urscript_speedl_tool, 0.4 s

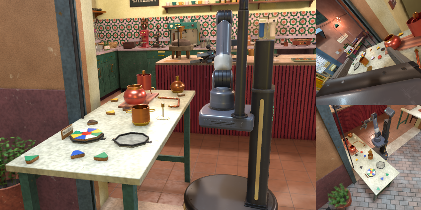R 240 238 2002, -94 7 -34, -28 44 85, 110. Base. Camera 1337, -1 26 96, 100 3 0

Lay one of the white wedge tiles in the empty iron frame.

speedl(in_tool([0.000, 0.000, 0.000, 0.00, 0.00, 0.00]), a=5)
rq_move(0)
set_base([0.091, -0.138, 0.157])
